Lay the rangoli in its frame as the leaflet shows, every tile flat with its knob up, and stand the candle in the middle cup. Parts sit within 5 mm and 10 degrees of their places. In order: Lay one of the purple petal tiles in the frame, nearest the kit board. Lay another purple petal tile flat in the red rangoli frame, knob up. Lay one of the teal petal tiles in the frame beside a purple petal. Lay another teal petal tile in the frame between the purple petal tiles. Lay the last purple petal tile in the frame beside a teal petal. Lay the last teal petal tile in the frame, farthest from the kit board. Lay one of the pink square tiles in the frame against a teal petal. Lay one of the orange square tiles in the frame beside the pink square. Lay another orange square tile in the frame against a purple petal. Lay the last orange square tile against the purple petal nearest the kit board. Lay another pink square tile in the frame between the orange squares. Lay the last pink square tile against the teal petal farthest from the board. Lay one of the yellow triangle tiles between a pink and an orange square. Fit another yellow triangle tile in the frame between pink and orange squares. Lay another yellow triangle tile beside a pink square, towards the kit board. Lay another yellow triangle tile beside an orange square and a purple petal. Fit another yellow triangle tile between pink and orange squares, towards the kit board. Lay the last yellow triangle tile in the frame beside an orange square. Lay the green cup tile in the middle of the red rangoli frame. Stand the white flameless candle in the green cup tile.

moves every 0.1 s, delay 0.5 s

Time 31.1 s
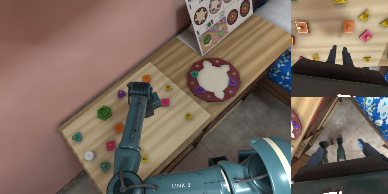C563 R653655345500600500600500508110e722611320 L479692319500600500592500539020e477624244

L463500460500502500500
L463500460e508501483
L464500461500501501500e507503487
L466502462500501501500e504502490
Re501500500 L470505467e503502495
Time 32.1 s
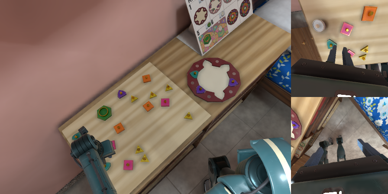C563 R653655345500600501600500508110e722611320 L437693276500600500594500534020e486625220

hold
hold
L501505500
L502511499
L502516499
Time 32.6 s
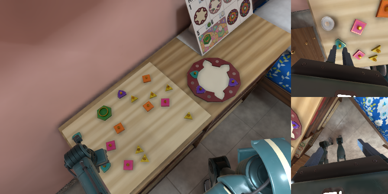C563 R653655345500600500600499508110e722611320 L435697274500600500594500533020e486626220

L501518500
L500516500
L500511500
L500505499
hold
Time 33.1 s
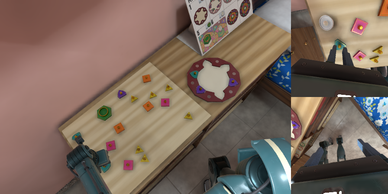C563 R653655345500600500600499508110e722611320 L435701273500600500594500533020e485626221

hold
hold
L500500500500500500488
hold
hold
